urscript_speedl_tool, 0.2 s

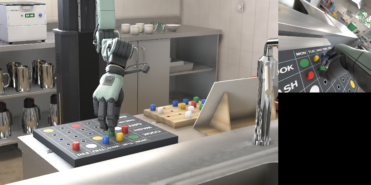R -86 471 1456, -1 100 -1, -35 -1 -94, 25, tips 20 34 148, 31 78 150, 9 78 150, -13 51 69. Camera 511, 0 24 97, 100 -1 0

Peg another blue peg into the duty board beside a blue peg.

speedl(in_tool([0.007, -0.098, -0.080, 0.00, 0.00, 0.00]), a=5)
rq_move(188)
set_thumb([0.000, 0.000, 0.000])
set_index([0.000, -0.005, 0.000])
set_middle([0.000, 0.000, 0.000])
set_ring([0.000, -0.007, 0.025])
